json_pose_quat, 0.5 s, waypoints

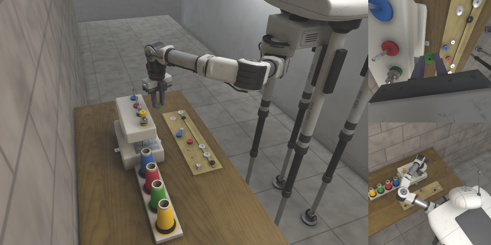R 729 -65 188, 0 -1 -100, -94 -34 0, 25. Base. Camera 949 869 775, -27 -77 -58, -94 33 0
{"arm": {"position": [0.729, -0.065, 0.188], "rotation": [0.002, 0.817, -0.576, 0.004], "gripper": 0.025}, "base": [0.000, 0.000, 0.000]}

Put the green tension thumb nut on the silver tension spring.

{"arm": {"position": [0.785, -0.034, 0.262], "rotation": [0.000, 0.879, -0.477, 0.003], "gripper": 0.000}}
